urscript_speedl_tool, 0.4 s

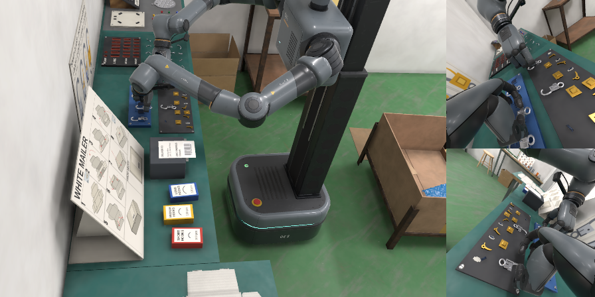R -121 1008 1382, 0 100 1, -2 1 -100, 9, tips 17 29 107, 25 64 109, 6 44 74, -13 40 66. L -174 1004 1226, 1 100 -1, 27 -2 -96, 4, tips 17 -31 108, 25 -59 109, 6 -44 64, -13 -41 57. Camera 1040, 7 69 72, 99 -11 0

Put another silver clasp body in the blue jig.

speedl(in_tool([0.030, -0.016, 0.032, 0.00, 0.00, 0.00]), a=5) # right
rq_move(233) # right
set_thumb([0.000, 0.000, 0.000]) # right
set_index([0.000, 0.000, 0.000]) # right
set_middle([0.000, 0.000, 0.000]) # right
set_ring([0.000, 0.000, 0.000]) # right
speedl(in_tool([-0.030, -0.010, 0.024, 0.00, 0.00, 0.00]), a=5) # left
rq_move(255) # left
set_thumb([0.000, 0.000, 0.000]) # left
set_index([0.000, 0.000, 0.000]) # left
set_middle([0.000, -0.001, -0.002]) # left
set_ring([0.000, -0.003, -0.003]) # left
